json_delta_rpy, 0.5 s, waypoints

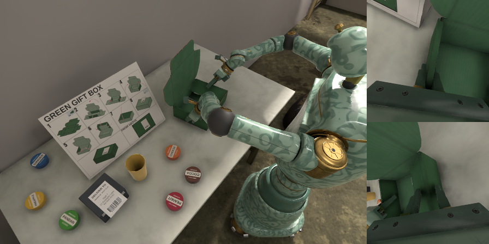R 593 -156 978, 48 42 -77, 1 -88 -47, 35. L 596 85 936, 50 0 -87, 0 -100 0, 10. Base. Camera 244 724 1835, 32 -53 -79, -87 -50 -1

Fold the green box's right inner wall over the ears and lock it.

{"right": {"position": {"x": 0.5, "y": -2.0, "z": -8.8}, "rotation": {"roll": -4.4, "pitch": -0.7, "yaw": -0.9}, "grip": 0.31}, "left": {"position": {"x": 1.3, "y": -1.6, "z": -2.9}, "rotation": {"roll": -0.5, "pitch": -2.5, "yaw": -0.8}, "grip": 0.00}, "base": {"forward": 0.0, "left": -0.3, "turn_left": 0.0}}
